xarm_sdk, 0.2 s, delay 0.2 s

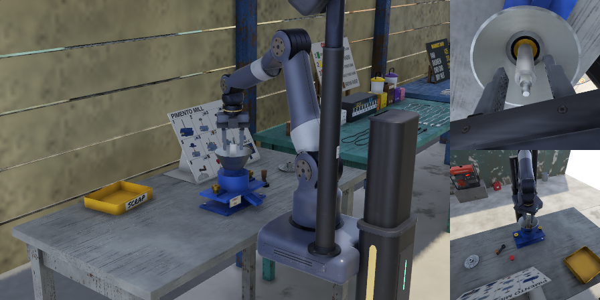R 478 -115 212, 0 0 -100, -75 -67 0, 47. Base. Camera -799 1441 817, 62 -73 -29, -77 -64 -1
arm.set_servo_cartesian([478.2, -115.4, 212.3, 179.8, 0.1, -48.3])
arm.set_gripper_position(359)
base.move(0.0, 0.0, 0.0)

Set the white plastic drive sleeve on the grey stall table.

arm.set_servo_cartesian([478.0, -116.0, 210.5, 179.7, 0.1, -48.4])
arm.set_gripper_position(50)
base.move(0.1, 0.2, 0.0)
